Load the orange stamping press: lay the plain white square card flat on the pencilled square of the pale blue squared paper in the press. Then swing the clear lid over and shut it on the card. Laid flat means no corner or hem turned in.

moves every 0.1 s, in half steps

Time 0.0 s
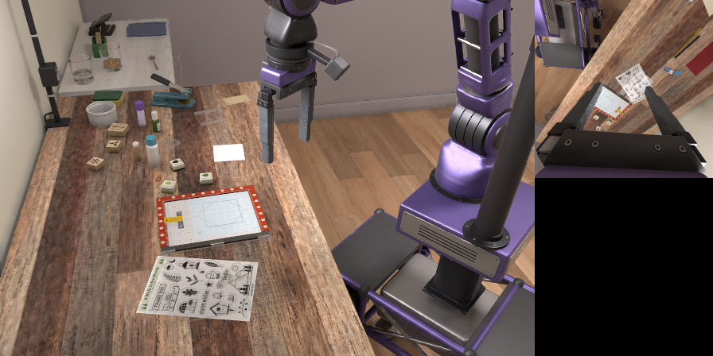C536 R509609418500600500432500427080e586548460

R500500500500500500460
R497508514499502503460
R490522536498504505460
R481536561495508508464e516488537
R476548578494510511500e518488547
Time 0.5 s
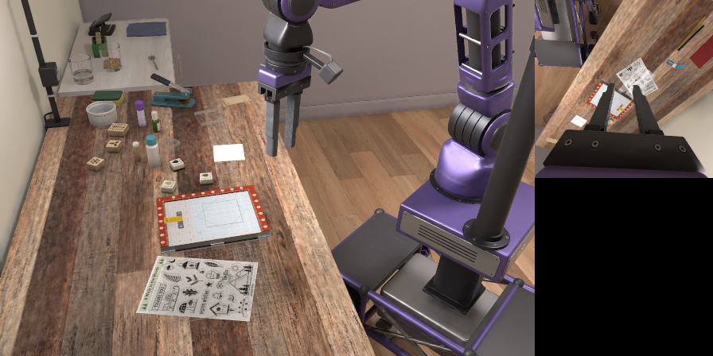C536 R506615427495600497429495430027e588547464

R473552587494512513500e521488543
R473554587494512513500e518490536
R472554590492512514500
R473554592492512514500
R472554590494512513500
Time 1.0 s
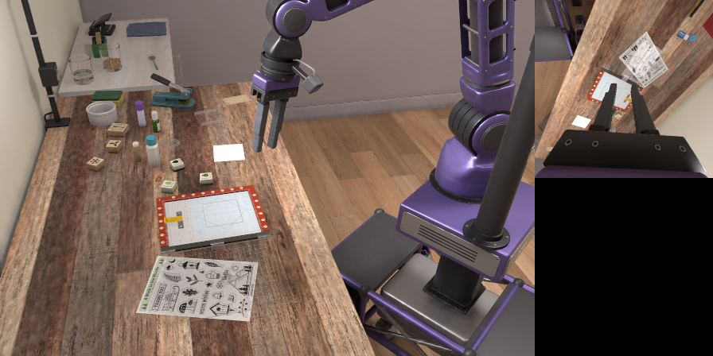C536 R499630451483598492423482439026e593544473

R472554588494514513500
R474554589493512515500
R475554591493512515500
R472554590492512514500
R472554590494514513500
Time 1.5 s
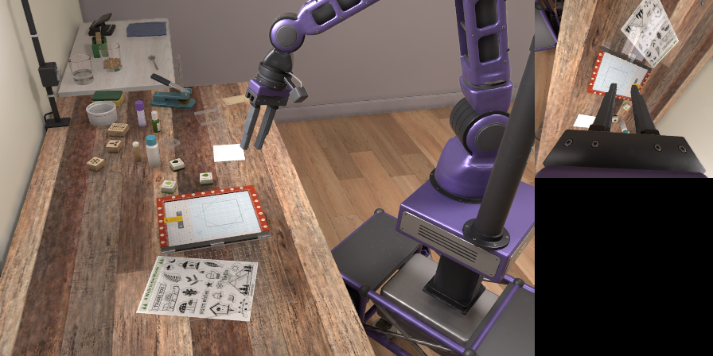C536 R492645475469594488420468450026e590545478

R472554590494514513500
R474554589493512515500
R473554592493512515500
R473554592492512514500
R472552590492512514500
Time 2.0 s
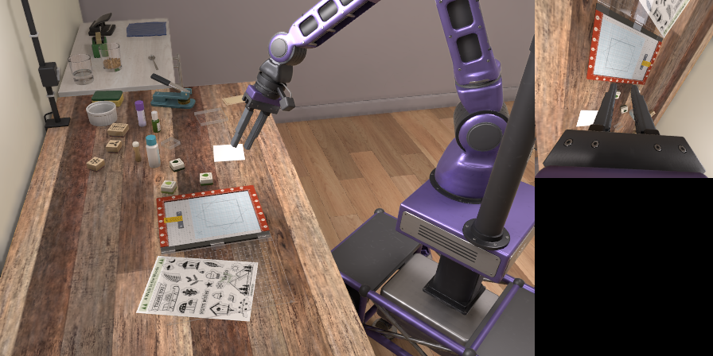C536 R485659499456589487419455462026e581549487

R472552590494514513500
R472552590495514515500
R472554590493512515500
R473552592493512515500
R472552590492512514500
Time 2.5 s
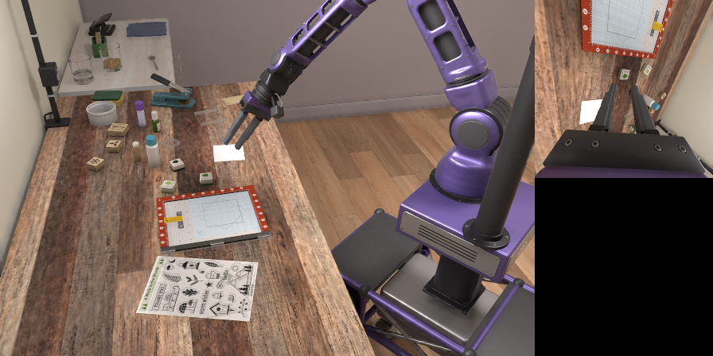C536 R477673524444582488422443475026e572558508

R472552590492512514500
R473552592493512515500
R473550592495512515500e502570594
R475550591494512513500
R477546580494512511500
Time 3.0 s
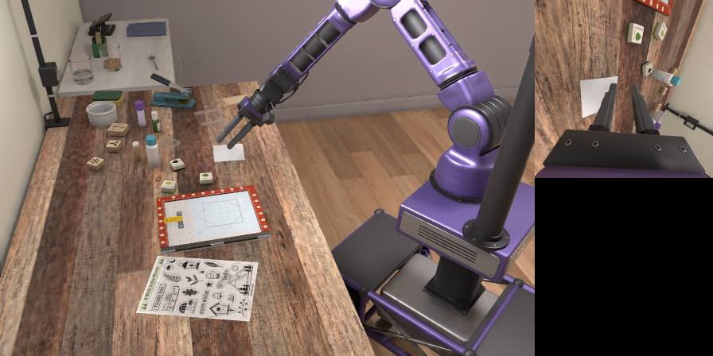C536 R471686546434575489427433486026e571576533

R484534564495510510500
R489520538498506507500
R495510519
hold
hold
R500502500
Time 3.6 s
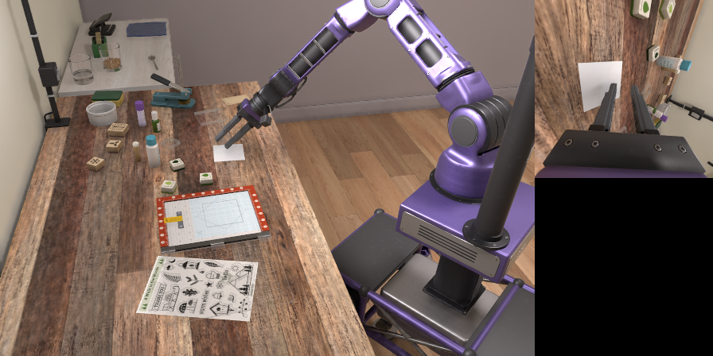C536 R468692555430571491430429491026e571584541

R500508504
R500516506
R501520508
R501518508
R500516506
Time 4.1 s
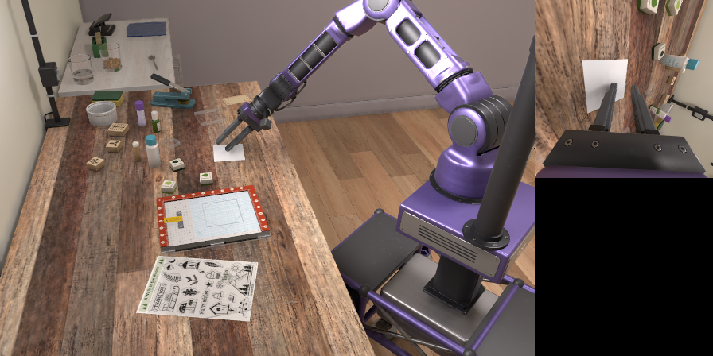C536 R468695557430571491430430491026e571588544

R501512504
R515512505500500500500
R531512508499498503500
R547510512
R558510512498498501500
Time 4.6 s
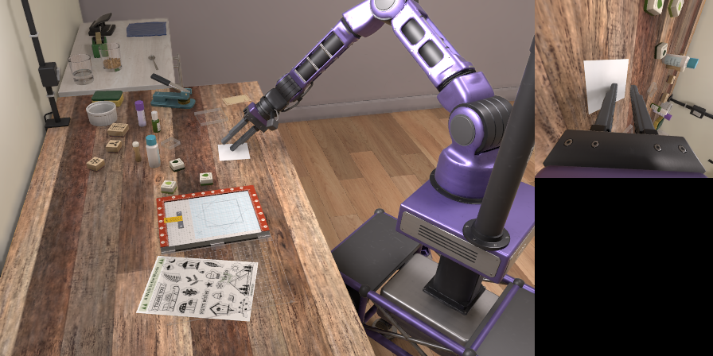C536 R473696559428569490432428490024e578589548

R563510512501498502500
R564510512499496503500
R563510512498496501500
R563510512498496501500
R563510512499498503500
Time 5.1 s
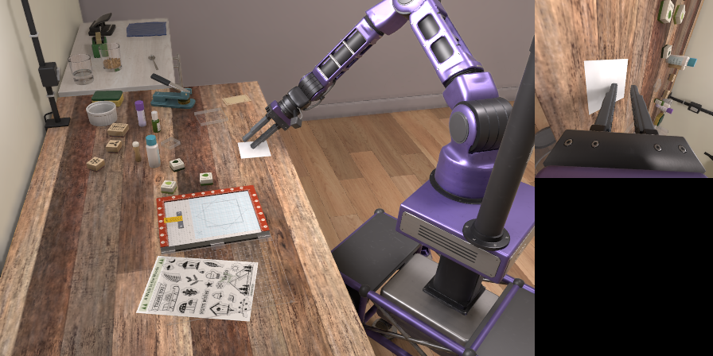C536 R489696562426567487434425489024e592589554

R564510512501498502500e545496511
R564510510500496500500e537490503
R560510511500496500500e536492504
R551510510498498501500
R539508507
